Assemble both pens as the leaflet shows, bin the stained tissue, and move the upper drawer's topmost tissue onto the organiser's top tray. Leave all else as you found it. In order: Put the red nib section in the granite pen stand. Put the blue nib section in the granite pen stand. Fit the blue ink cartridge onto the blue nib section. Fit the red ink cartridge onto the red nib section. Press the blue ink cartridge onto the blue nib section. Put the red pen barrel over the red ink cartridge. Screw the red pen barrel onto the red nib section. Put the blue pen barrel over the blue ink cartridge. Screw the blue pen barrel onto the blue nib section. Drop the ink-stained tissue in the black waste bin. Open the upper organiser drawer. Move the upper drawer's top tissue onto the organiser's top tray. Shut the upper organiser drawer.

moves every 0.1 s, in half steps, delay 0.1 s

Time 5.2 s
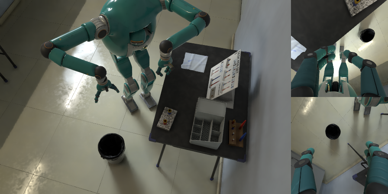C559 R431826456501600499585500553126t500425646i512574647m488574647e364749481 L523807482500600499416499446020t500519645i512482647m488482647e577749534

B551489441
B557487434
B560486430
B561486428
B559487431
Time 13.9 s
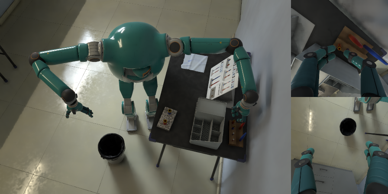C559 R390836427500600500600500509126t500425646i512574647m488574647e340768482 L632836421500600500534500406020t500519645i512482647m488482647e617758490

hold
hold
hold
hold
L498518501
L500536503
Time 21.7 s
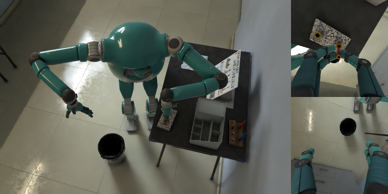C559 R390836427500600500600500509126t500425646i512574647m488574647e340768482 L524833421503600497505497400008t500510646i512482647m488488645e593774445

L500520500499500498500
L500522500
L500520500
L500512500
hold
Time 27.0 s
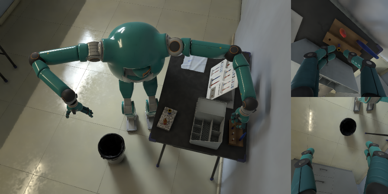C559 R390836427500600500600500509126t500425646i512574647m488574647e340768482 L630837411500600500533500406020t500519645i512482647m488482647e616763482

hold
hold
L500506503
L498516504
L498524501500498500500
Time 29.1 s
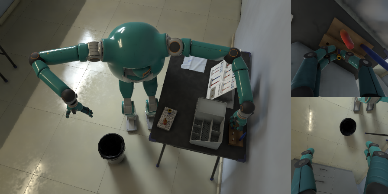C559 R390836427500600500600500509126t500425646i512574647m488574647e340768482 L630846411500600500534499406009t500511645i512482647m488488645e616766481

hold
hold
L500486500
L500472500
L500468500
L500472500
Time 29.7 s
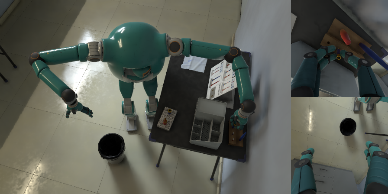C559 R390836427500600500600500509126t500425646i512574647m488574647e340768482 L630842411500600499534499406008t500510645i512482647m488487646e616765482

L500482500
hold
hold
L498476501501502502500
L494448502500504500500
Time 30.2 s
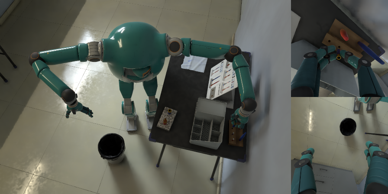C559 R390836427500600500600500509126t500425646i512574647m488574647e340768482 L629837412500600500534500406008t500510645i512482647m488487646e616763483

L484424505500506500500
L469412510500508500500
L452416514502508499500
L437428518502508499500
L424446524501508502500
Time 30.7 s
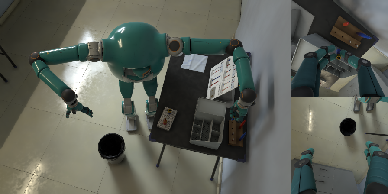C559 R390836427500600500600500509126t500425646i512574647m488574647e340768482 L621818414501600500528499404008t500510645i512482647m488487646e616756487

L413462527501506502500
L406476527501506502500
L405488529501508502500
L405500529501508502500
L405508529501508502500
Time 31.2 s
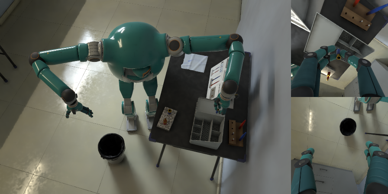C559 R390836427500600500600500509126t500425646i512574647m488574647e340768482 L596810421501600500521500402008t500510645i512482647m488487646e616751492

L405512529500508503500
L405518529498508501500
L406522527500508500500e496510470
L409526528501508502500e494514461
L409528528501508502500e492522452
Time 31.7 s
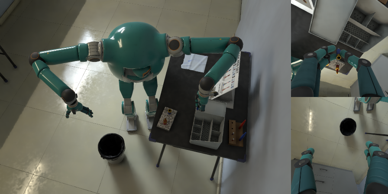C559 R390836427500600500600500509126t500425646i512574647m488574647e340768482 L570815429501600499514499401008t500510645i512482647m488487646e615752488

L409534528501506502500e491530445
L409538528501508502500e484536436
L412540525500508500500e477540428
L415542526500506500500
L421544523500504500500
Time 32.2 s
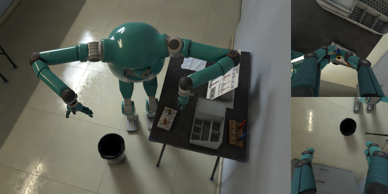C559 R390836427500600500600500509126t500425646i512574647m488574647e340768482 L545825436501600500507500400008t500510645i512482647m488487646e612761472

L438544519
L457536514500502503500
L479520506
hold
hold
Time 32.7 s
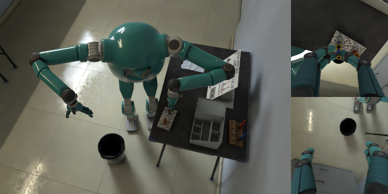C559 R390836427500600500600500509126t500425646i512574647m488574647e340768482 L533834439500600500505500400008t500510645i512482647m488487646e605771458

hold
L499504498497496497500
L497510500495494497500
L498522501497496497500
L500532500499498498500
L500530500
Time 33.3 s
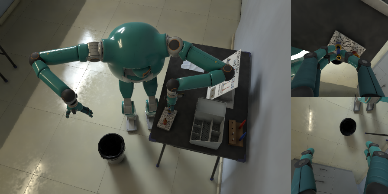C559 R390836427500600500600500509126t500425646i512574647m488574647e340768482 L533837439502600498508498400008t500510645i512482647m488487646e604775457

L500522500
L500518500
L500516500
hold
hold
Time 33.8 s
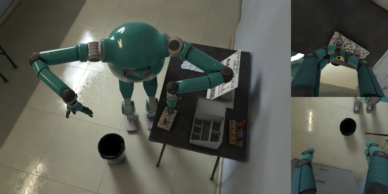C559 R390836427500600500600500509126t500425646i512574647m488574647e340768482 L533842439502600497508497400008t500509645i512482647m488487645e604777457

L499504498t500497499m500505498
Lt500499500m500502500
Lt500501500i500499500m500499500
Lt500503500i500497500m500498500
Lt500504500i500496500m500497500
Lt500505500i500495500m500496500
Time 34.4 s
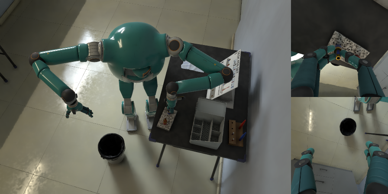C559 R390836427500600500600500509126t500425646i512574647m488574647e340768482 L533843439502600497508497400012t500511645i512480647m488485646e604778457

L501500502t500509500m500494501
Li500501500m500497501
Li500503500
hold
Lt500501500
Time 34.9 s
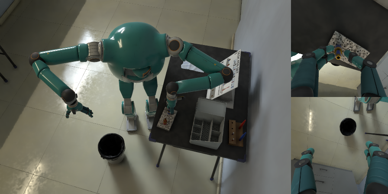C559 R390836427500600500600500509126t500425646i512574647m488574647e340768482 L533843439502600497508497400024t500521645i512480647m488480647e604778457

hold
hold
L502474499t500498499i500502499m500502499
L507450496t500494498i500505498m500505498
L534444485t500498500i500502500m500502500e524446532
L564450474t500496499i500504499m500503499
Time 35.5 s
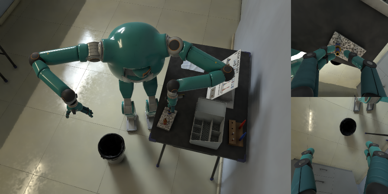C559 R390836427500600500600500509126t500425646i512574647m488574647e340768482 L534836439502600497508497400018t500518644i512483646m488483645e604774458

L582456467t500492497i500507498m500506498
L587466465503500500500t500502501i500499501m500499501
L588470462
L589472461
L591476462500500500500
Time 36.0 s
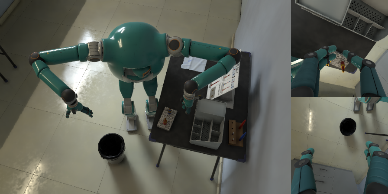C559 R390836427500600500600500509126t500425646i512574647m488574647e340768482 L557825429502600498508498400017t500518645i512483647m488484646e613761475

L592480464i500499500m500499500
L593482463500500500500
L592486461
L592488461500500500500
L592492461
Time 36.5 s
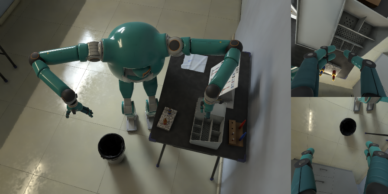C559 R390836427500600500600500509126t500425646i512574647m488574647e340768482 L583820419501600499508499400020t500519645i512482647m488482647e615756486

L593498463500500500500
L592504461
L592510461e496510480
L591518462e495512475
L588528462500500500500
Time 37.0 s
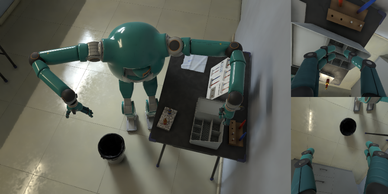C559 R390836427500600500600500509126t500425646i512574647m488574647e340768482 L608821409500600499508499400020t500519645i512482647m488482647e615757484

L580544465
L567562471
L552574478
L530570486
L513556494
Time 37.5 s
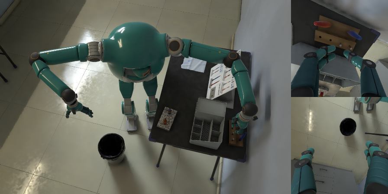C559 R390836427500600500600500509126t500425646i512574647m488574647e340768482 L627836402499600500508500400020t500519645i512482647m488482647e613766475

L503530497
L500510500
hold
L500500500
L500502500i500501500
L500514500t500496499i500503499m500503499
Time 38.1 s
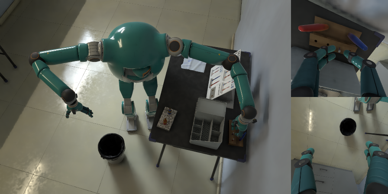C559 R390836427500600500600500509126t500425646i512574647m488574647e340768482 L628842401500600500508500400020t500519645i512482647m488482647e613770473

L500528500t500498500i500502500m500502500
L500530500t500497499i500503499m500502499
L498524501t500501500i500499500m500499500
L500512500t500500501i500499500m500500501
Lt500501501i500499501m500500501
